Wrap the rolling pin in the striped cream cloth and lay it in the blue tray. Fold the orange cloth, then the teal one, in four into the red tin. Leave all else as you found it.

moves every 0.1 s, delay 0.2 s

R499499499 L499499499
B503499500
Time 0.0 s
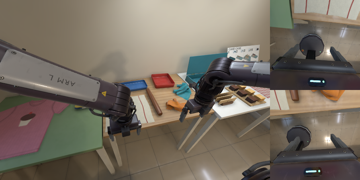C540 R572615332500600500597500524110e613520276 L487620311500600500597500523110e439500275 E486540

R500499498 B510495500
B520489500
B530484500
B538480500
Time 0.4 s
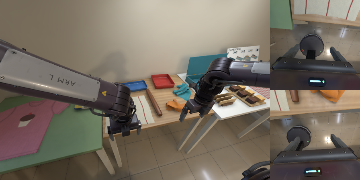C540 R572615333500600500597500524110e613520278 L487620312500600500597500523110e440500278 E486540

B543477500
B547475500
B548475500
L499499497 B546476500
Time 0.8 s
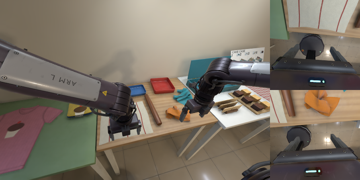C540 R572616332500600500597500523110e613520276 L487620311500600500597500523110e439500276 E486540

B542478500
B537481500
B530484500
B522488500
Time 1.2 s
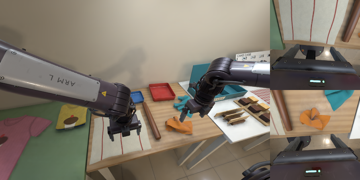C540 R571616331500600500597500524110e613520274 L487620310500600500597500523110e438500274 E486540

R499498497 B512494500
hold
hold
hold
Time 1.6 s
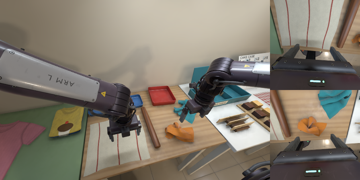C540 R571616331500600499597500524110e612520274 L486620310500600500597500523110e438500274 E486540

hold
hold
hold
hold
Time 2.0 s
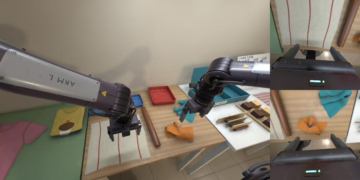C540 R572615332500600500597500523110e613520276 L487620311500600500597500523110e439500276 E486540

hold
hold
R500496499 L499497499
R500491499e499491502 L500491500e502493502
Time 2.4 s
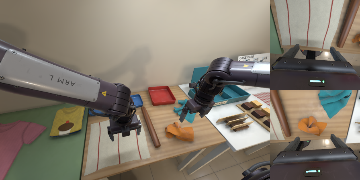C540 R572615332500600500597500524110e613520276 L487620311500600500597500523110e439500276 E486540

R499485499e499483503 L500485499e502486502
R499479499e499479502 L499480498e501481501
R499475498e499478501 L499476498e500479499
R499473498e499477500 L499473499e500478499
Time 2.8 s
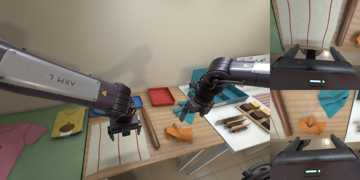C540 R572615332500600500597500524110e612520275 L487620311500600500597500523110e439500275 E486540

R499476498e499478501 L499477499e501480500
R500479499e499480502 L499479499e501481501
R500480499e499480502 L499480499e501481502
R499479499e499479502 L500479499e501481502
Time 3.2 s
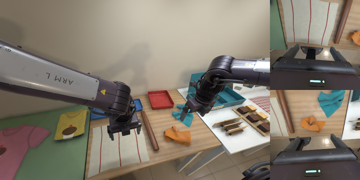C540 R572613332500600500597500524110e613519275 L487618311500600500597500523110e439499275 E486540

R499479498e499479502 L499479498e501481502
R499479498e499479502 L499480498e502481502
R499478498e499479502 L499479498e502481501
R500480499e499479502 L499480499e502482502
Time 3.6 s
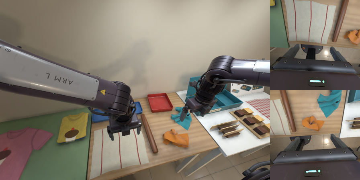C540 R572614332500600500597500524110e613520275 L487619311500600500597500523110e438499275 E486540

R500479499e499479502 L499479499e501481502
R499479498e499479502 L499479499e501481501
R499479498e499479502 L500480498e502481501
R499483498e499480503 L499484498e503483504
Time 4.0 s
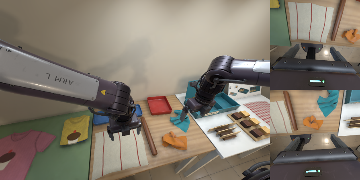C540 R572614332500600500597500524110e613520275 L487619311500600500597500523110e438499274 E486540

R499489499e499485504 L499489499e503488505
hold
hold
hold
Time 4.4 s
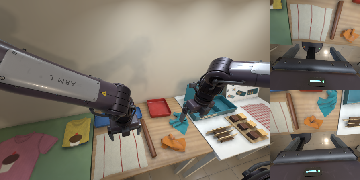C540 R571616332500600500597500524110e613520276 L487621311500600500597500523110e439500276 E486540

hold
R500498497
hold
L500500498
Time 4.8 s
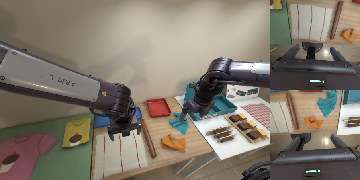C540 R572616332500600500597500524110e613520275 L487620311500600500597500523110e439500275 E486540

L503501499500500499500
L506502499501499498500
L509504499501499496500e497508507
L513505498501499495500e495511510
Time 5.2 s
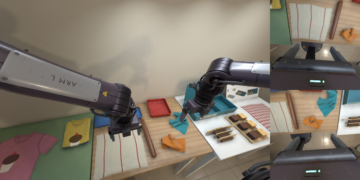C540 R572616332500600500597500524110e613520275 L488621311501600500597499524110e439501276 E486540

L516506499501498494500e495513511
L519507499502497493500e495515511
L522507499502497492500e495518513
L525507499502496491500e494519514
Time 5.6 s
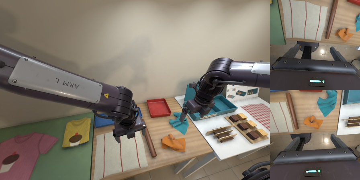C540 R572615332500600500597500524110e613520275 L496624311510599502596490527110e436506280 E486540

L527507499502495490500e493522514
L528507499501494489500e492526515
L530506500501492488500e491528515
L531505501502490487500e491531514
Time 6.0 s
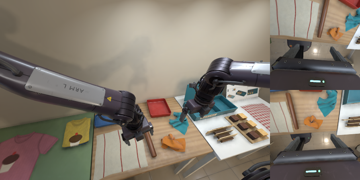C540 R572616332500600500597500524110e613520275 L508628311524597505591475533110e433515286 E486540

L532503502501489487500e491534513
L531501503501488486500e491537512
L529501505501486486500e491540511
L527501507500484486500e491542509
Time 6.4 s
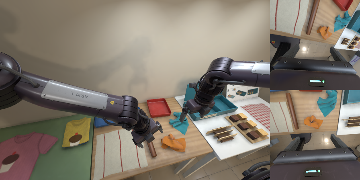C540 R572615332500600500597500524110e613520275 L522629313542590512577458547110e429529292 E486540

L523500510499482486500e491544506
L519500513498480486500e491545503
L514502514497478487500e492547500
L508504516497477488500e491548497
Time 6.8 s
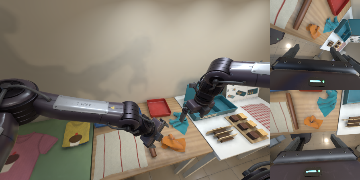C540 R572615332500600500597500524110e613520275 L533630318555580524551445566110e425549295 E486540

L502507517496475489500e492550493
L495512517495474490500e493550489
L488517517494473492500e494550485
L481521516493471493500e495549481
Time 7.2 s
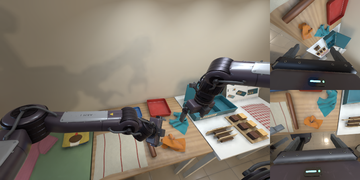C540 R572615332500600500597500524110e613520275 L535634326555573540513445583110e421570292 E486540

L474526512492470495500e496546478
L470530507492470496500e497544475
L469531501491470496500e499543471
L471528496489470495500e501541469
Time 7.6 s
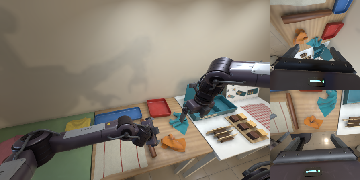C540 R572616332500600500597500524110e613520275 L524646332540575553470456585110e419591282 E486540

L474522493489469492500e503537467
L479514492489468489500e505534466
L483505493489466485500e508531465
L485498495489464481500e509528464
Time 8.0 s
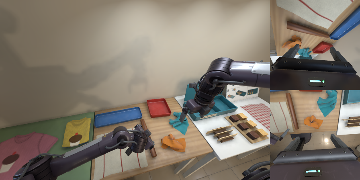C540 R572616332500600500597500524110e613520275 L513656330523581554429477566110e419608267 E486540

L483492498489462478500
L478490501489460477500
L473492502490459478500
L467496500490460480500
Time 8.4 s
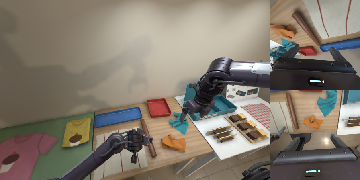C540 R572616332500600500597500524110e613520276 L505654329519584551402513515110e424620250 E486540

L461500497490461481500
L457505494490461483500
L454509490489463486500
L453511486490465488500
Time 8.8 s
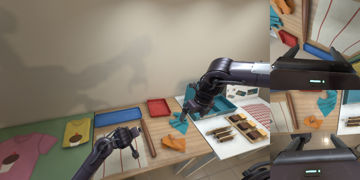C540 R572616332500600500597500524110e613520276 L488654329514587547420538453110e428626233 E486540

L454513482490466491500
L455514480491468493500
R499499499 L458514478492471494500
L461513476492473495500
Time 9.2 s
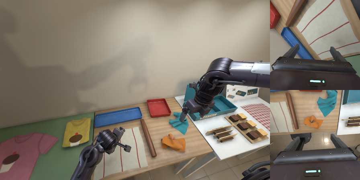C540 R572616332500600500597500524110e613520276 L468660322505592538462537415110e432627219 E486540

L465512476492476496500
L468511477493479497500
L472509478495481498500
L477508480495484499500
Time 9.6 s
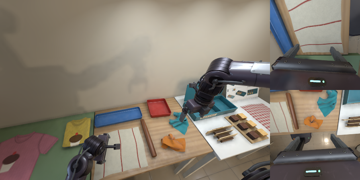C540 R572616332500600500597500524110e613520276 L452666312500596528500528404110e435626209 E486540

L481506483496488500500
L485504487497491500500e503499495
L490503490498494500500e504500497
L495501495499496500500
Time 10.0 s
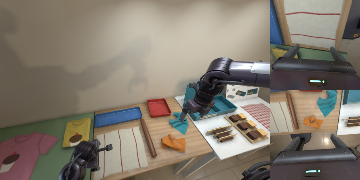C540 R572616333500600500597500524110e613520276 L444669304496598521519522404110e436625204 E486540

L497500498
hold
hold
hold
